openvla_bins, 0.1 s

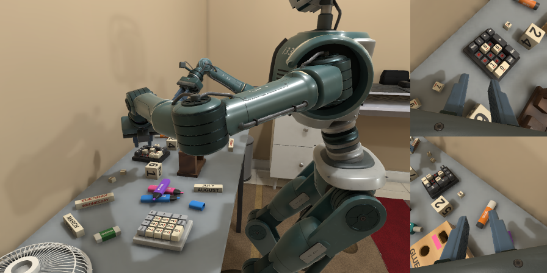R -119 -151 1200, -55 79 -28, -69 -25 68, 29. L -197 19 886, -16 52 84, 96 -11 25, 29. Base. Camera 426, 0 -94 -35

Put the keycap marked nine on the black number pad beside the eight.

128 128 128 128 128 128 67 125 130 122 127 115 124 67 128 128 128
